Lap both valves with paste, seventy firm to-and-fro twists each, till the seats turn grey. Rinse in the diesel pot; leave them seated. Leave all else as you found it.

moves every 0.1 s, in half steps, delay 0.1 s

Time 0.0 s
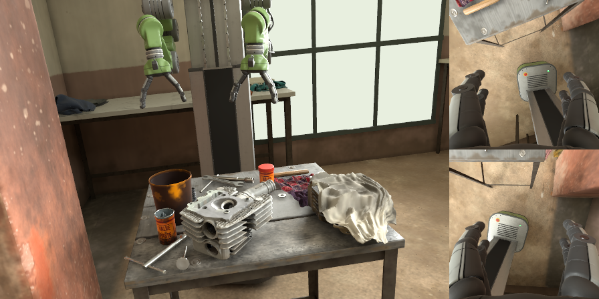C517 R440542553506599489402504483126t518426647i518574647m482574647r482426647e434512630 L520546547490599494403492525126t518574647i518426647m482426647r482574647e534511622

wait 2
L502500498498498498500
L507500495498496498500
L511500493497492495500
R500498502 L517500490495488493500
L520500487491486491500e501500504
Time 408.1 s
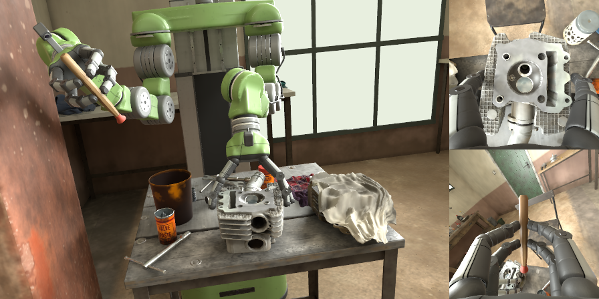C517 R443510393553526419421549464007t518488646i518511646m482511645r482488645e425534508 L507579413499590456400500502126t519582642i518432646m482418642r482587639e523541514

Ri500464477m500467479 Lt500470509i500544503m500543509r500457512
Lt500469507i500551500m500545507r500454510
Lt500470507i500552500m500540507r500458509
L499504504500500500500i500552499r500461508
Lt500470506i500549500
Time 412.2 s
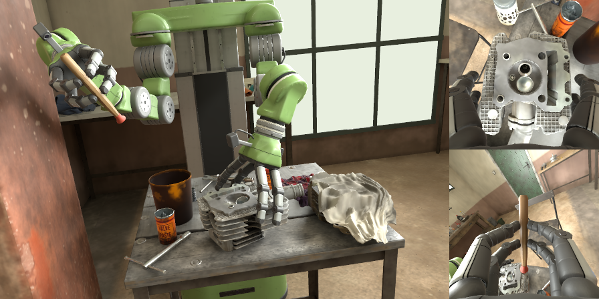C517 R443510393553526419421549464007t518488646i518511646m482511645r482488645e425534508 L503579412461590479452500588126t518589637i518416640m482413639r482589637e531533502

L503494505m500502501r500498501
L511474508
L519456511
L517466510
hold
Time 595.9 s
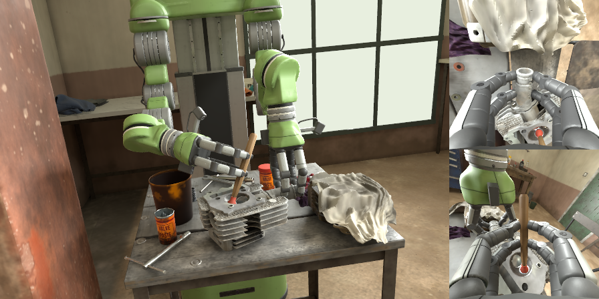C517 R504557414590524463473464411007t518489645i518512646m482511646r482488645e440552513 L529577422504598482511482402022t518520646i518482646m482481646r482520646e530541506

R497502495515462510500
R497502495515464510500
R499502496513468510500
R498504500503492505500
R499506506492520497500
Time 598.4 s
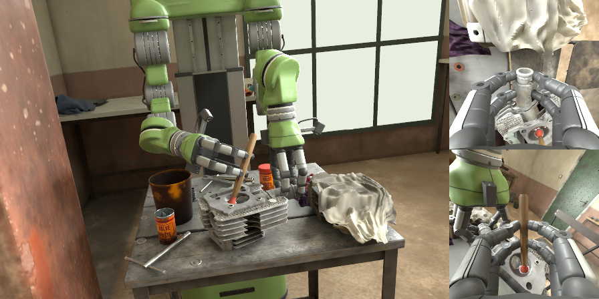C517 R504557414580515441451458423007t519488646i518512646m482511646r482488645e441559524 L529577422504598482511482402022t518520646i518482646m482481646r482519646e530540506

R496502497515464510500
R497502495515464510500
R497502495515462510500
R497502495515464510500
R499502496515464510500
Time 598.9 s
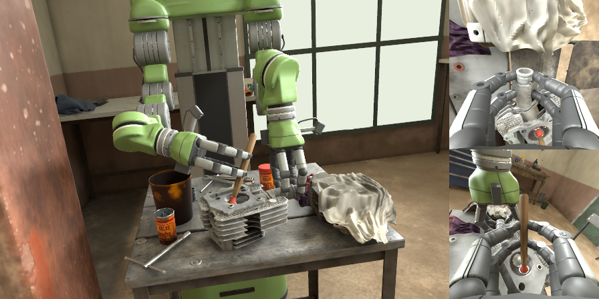C517 R504557414593529478487468406007t519488646i518512646m482511646r482488646e440546504 L529577422504598482511482402022t518520646i518482646m482481646r482519646e530541506

R499502496513468508500
R498504500504492503500
R499506506492520497500
R499506510487534494500
R499506508485536492500
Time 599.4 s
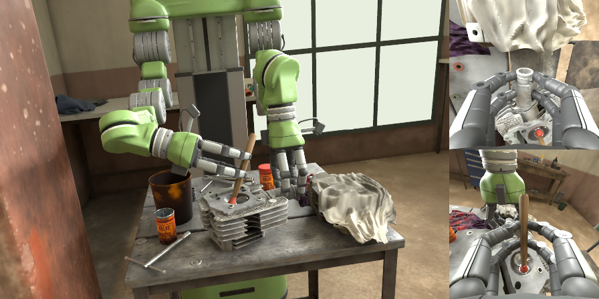C517 R504557413594533494503475403007t519488646i518512646m482511646r482488646e440540496 L529577422504598482511482402022t518520646i518482646m482481646r482519646e530540506

R501506506485536492500
R501506506485536492500
R501506506485538492500
R503506506485538492500
R503506506485536492500
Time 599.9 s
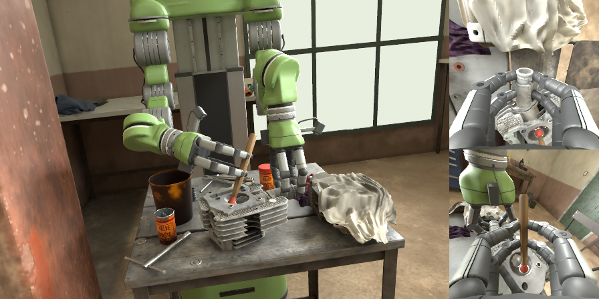C517 R504557414588524460470463412007t519488646i518511646m482511646r482488646e441554517 L529577422504598483511482402022t518520646i518482646m482481646r482519646e530540506

R503506506485536492500
R503506505485538490500
R503506505483538490500
R503506505483536492500
R501506504485534492500
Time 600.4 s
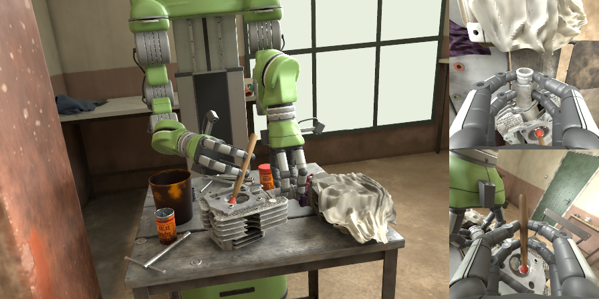C517 R504557414571510430440456433007t519488646i518511646m482511646r482488646e442562534 L529577422504598483511482402022t518520646i518482646m482481646r482519646e530540506

R501506504491522495500
hold
hold
hold
R498504500508486503500
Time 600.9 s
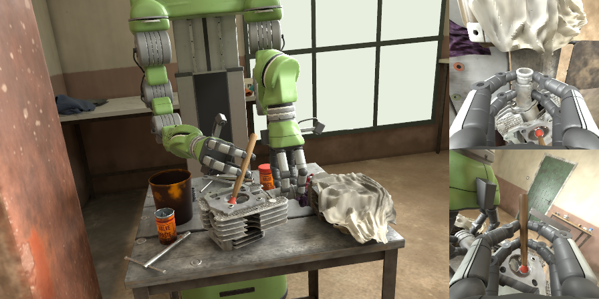C517 R504557414556500417426454450007t519488646i518511646m482511646r482488646e443563538 L529577422504598482511482402022t518520646i518482646m482481646r482519646e530540506

R496502497513472508500
R494502497515464508500
R494502497515464508500
R496502497515464510500
R496502497515462510500 Lt501487495i499518493m499518493r499482493
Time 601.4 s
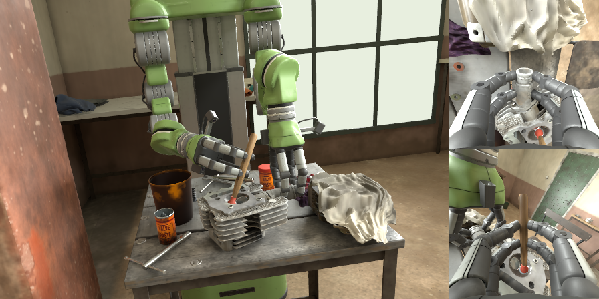C517 R504557414573511433443457430007t519488646i518511646m482511646r482488646e442561531 L529577422504598482511482402022t518520646i518482646m482481646r482519646e530540506

R494502497515462508500
R496502497515464508500r501536478
R497502495515464510500
R497502495515462510500
R499502496517462510500
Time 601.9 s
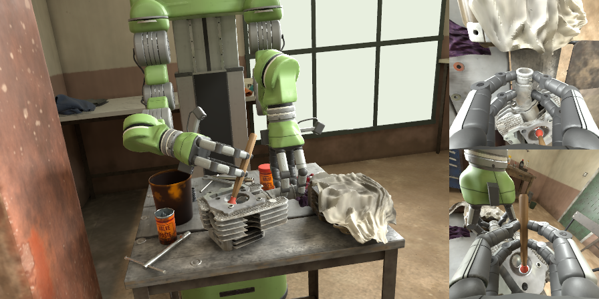C517 R504557414589523460470463412007t519488646i518511646m482511646r482488646e440552513 L528577422504598482511482402022t519520646i518482646m482481646r482519646e530541506

R499502496517464510500
R499502496515464510500
R498502498513468508500
R498504502502494502500
R499504506490520497500
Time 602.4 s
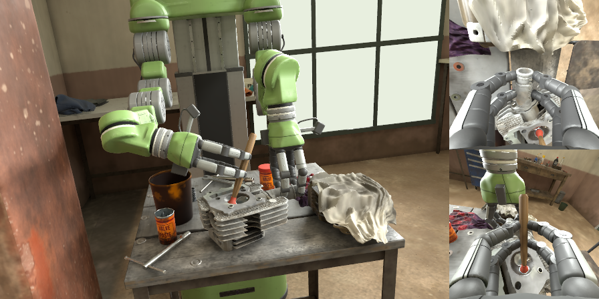C517 R504557413594534498506476403007t519488646i518511646m482511646r482488646e440536492 L528577422504598482511482402022t519520646i518482646m482481646r482519646e530541506

R499506508487532494500
R501506508485536492500
R501506508485536492500
R501506506485536492500
R501506506485536492500
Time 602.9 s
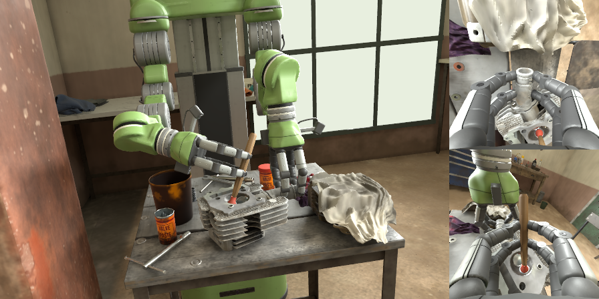C517 R504557414591527470479466408007t519488646i518512646m482511646r482488646e440550509 L529577422504598483511482402022t519520646i518482646m482481646r482519646e530540506

R503506506485538492500
R503506505485538492500
R503506505485536492500
R501506506485536492500
R501506504485538490500
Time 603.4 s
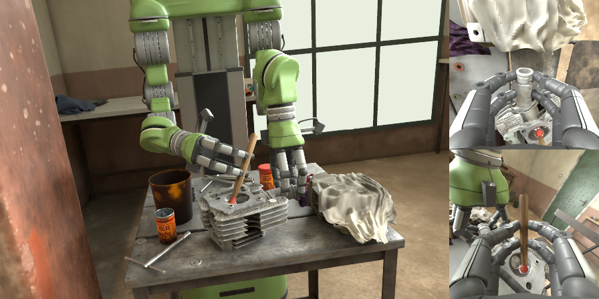C517 R504557414579516441451458423007t519488646i518511646m482511646r482488646e442560528 L529577422504598483511482402022t519520646i518482646m482481646r482520646e530540506

R503506505485538490500
R503506505487532492500
R500504502496506499500
R496504499507480505500
R494502497513468508500
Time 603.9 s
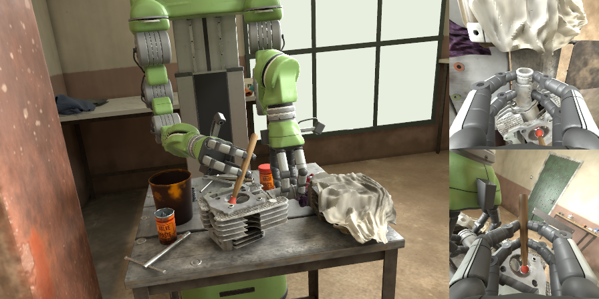C517 R504557414561503420430455445007t519488646i518511646m482511646r482488646e443563537 L529577422504598482511482402022t519520646i518482646m482481646r482520646e530540506

R494502497515464508500
R494502497515464508500
R496502497515464510500
R496502497515464510500
R496502497515462508500
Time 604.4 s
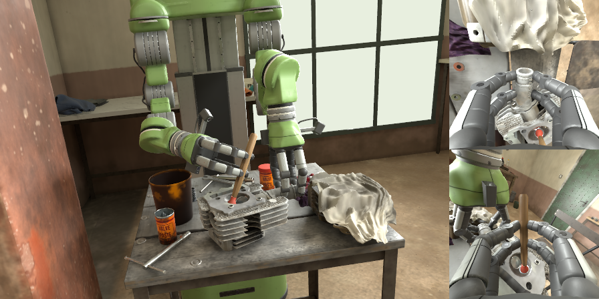C517 R504557414581517444454459421007t519488646i518511646m482511646r482488646e441559524 L529577422504598482511482402022t519520646i518482646m482481646r482519646e530540506

R497502495515462508500
R497502495515464510500
R497502495515464510500
R497502495515462510500
R499502496515462510500
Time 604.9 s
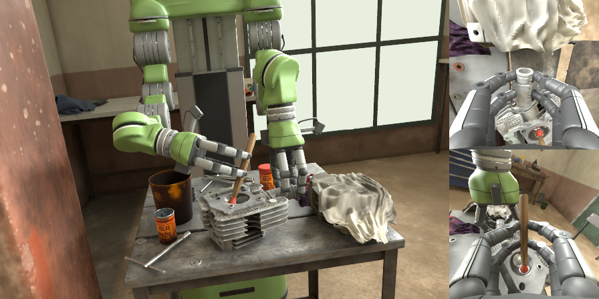C517 R504557414592528474483467407007t519488646i518511646m482511646r482488646e440547505 L529577422504598482511482402022t519520646i518482646m482481646r482520646e530541506

R498502498513468510500
R498504502503494505500
R499506506492520497500i501463475m501466479r501536477
R499506508487534494500
R501506508485536492500
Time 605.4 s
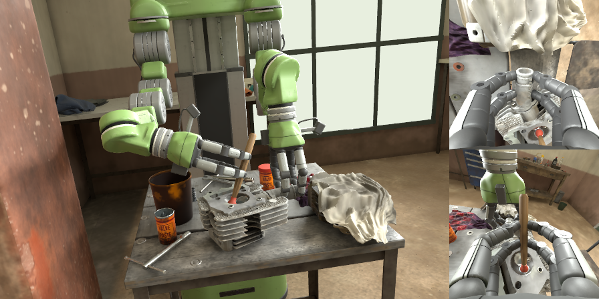C517 R504557413594533491500474404007t519488646i518512646m482511646r482488646e440540496 L529577422504598482511482402022t519520646i518482646m482481646r482520646e530540506

R501506506485536492500
R501506506485536492500
R501506506485536492500
R501506506485538492500
R501506506485538492500
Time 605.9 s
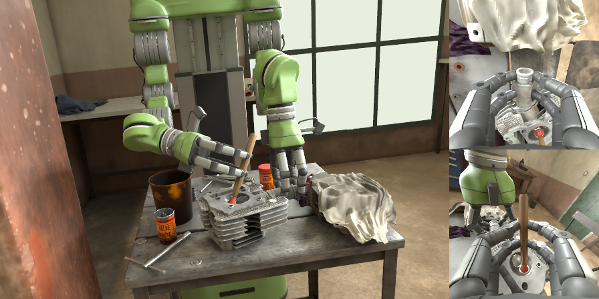C517 R504557414587522457467462414007t519488646i518511646m482511646r482488646e441554517 L529577422504598483511482402022t519520646i518482646m482481646r482520646e530540506

R503506506485536492500
R503506505485536492500
R503506505483538492500
R501508504483538492500
R501506504485536492500
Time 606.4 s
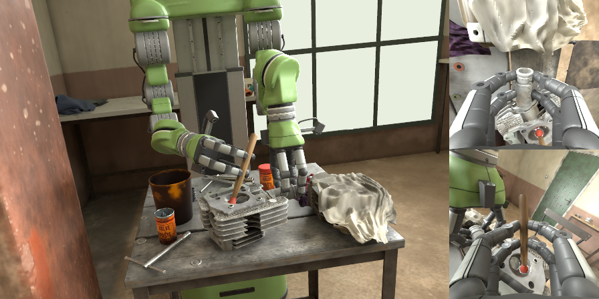C517 R504557414569508428438455436007t519488646i518511646m482511646r482488646e442562533 L529577422504598483511482402022t519520646i518482646m482481646r482520646e530540506

R501506504491522495500
R500504502496508497500
hold
hold
R498504500506486503500
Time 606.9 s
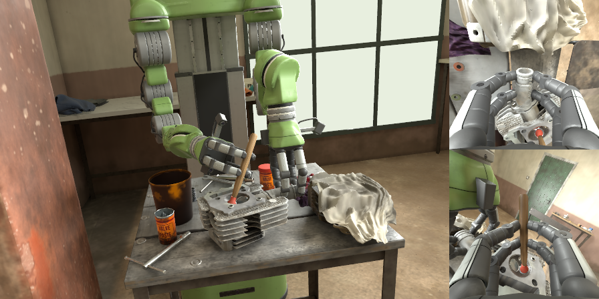C517 R504557414556500417426454450007t519488646i518511646m482511646r482488646e443563538 L529577422504598482511482402022t519520646i518482646m482481646r482519646e530540506

R496502499513470508500
R494502497515464510500
R494502497515464508500
R494502497515464508500
R496502497515462510500
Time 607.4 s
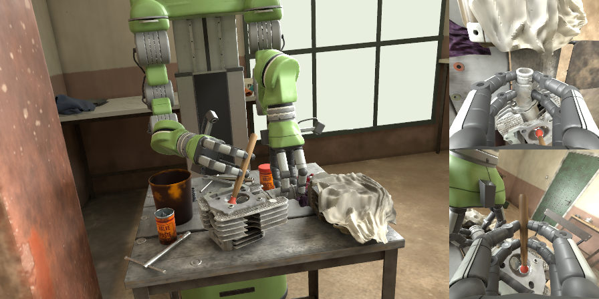C517 R504557414574511433443457430007t519488646i518511646m482511646r482488646e442562531 L529577422504598482511482402022t519520646i518482646m482481646r482520646e530540506

R496502497515462510500
R496502497515464510500
R497502495517464510500
R497502495517464510500
R497502495515462510500
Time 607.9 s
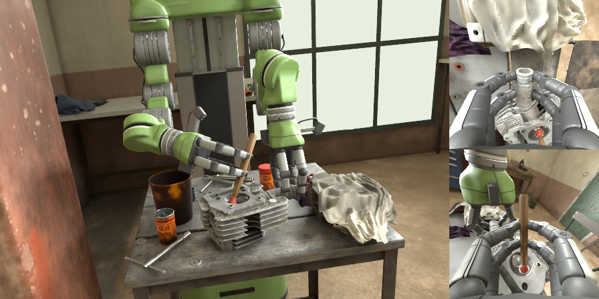C517 R504557414590525463473464411007t519488646i518511646m482511646r482488646e440552513 L529577422504598482511482402022t519520646i518482646m482481646r482520646e530541506

R497502495515462510500
R499502496515464510500t499524487i501463475m501466478r501536476
R498502498513468508500i501463475m501466478r501536476
R498504502502492502500i501463475m501466479r501536477
R499506506490520497500
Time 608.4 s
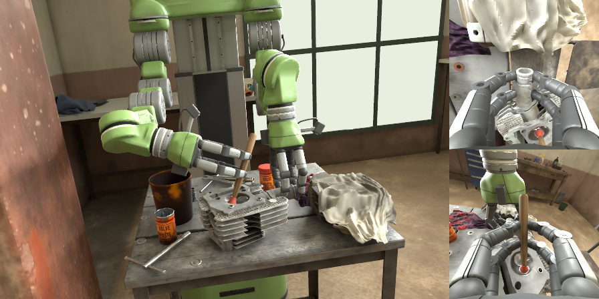C517 R504557413594534498506476403007t518488646i518511646m482511646r482488646e440536492 L529577422504598482511482402022t519520646i518482646m482481646r482519646e530541506

R499506508487534494500i501463475m501466479r501537476
R499506508485536492500
R501506506485536492500
R501506506485538492500
R501506506485538492500
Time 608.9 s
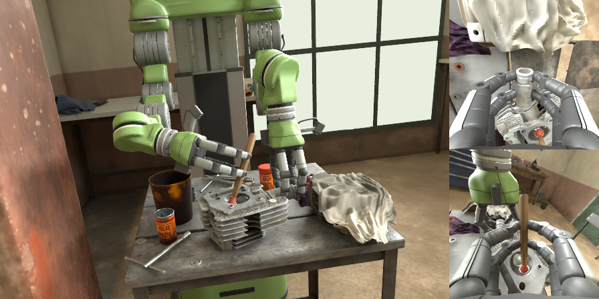C517 R504557414592528473483467407007t518488646i518512646m482511646r482488646e440550509 L529577422504598483511482402022t519520646i518482646m482481646r482520646e530540506

R501506506485536492500
R501506506485536492500
R503506506485536492500
R503506505485536492500
R503506505485538492500
